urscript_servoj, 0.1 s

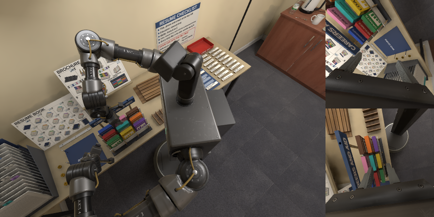R joints 115 8 -113 116 -67 28 164, 391 -100 381, -22 -13 -97, -51 86 0, 36. L joints 93 32 -97 117 -54 -17 148, 532 75 356, 34 -45 -83, 44 85 -28, 98. Torso joints 920. Base. Camera 158 306 1184, -3 -49 -87, -99 12 -3
servoj([2.0000, 0.1456, -1.9640, 2.0182, -1.1760, 0.4957, 2.8539]) # right
rq_move(171) # right
servoj([1.6289, 0.5509, -1.6995, 2.0413, -0.9428, -0.3049, 2.5753]) # left
rq_move(29) # left
set_torso([0.920])
set_base([0.000, 0.000, 0.0000])

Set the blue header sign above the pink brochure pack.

servoj([1.9946, 0.1243, -1.9425, 2.0198, -1.1727, 0.5008, 2.8860]) # right
servoj([1.6287, 0.5493, -1.6996, 2.0397, -0.9428, -0.3048, 2.5752]) # left
set_base([0.000, 0.000, 0.0001])
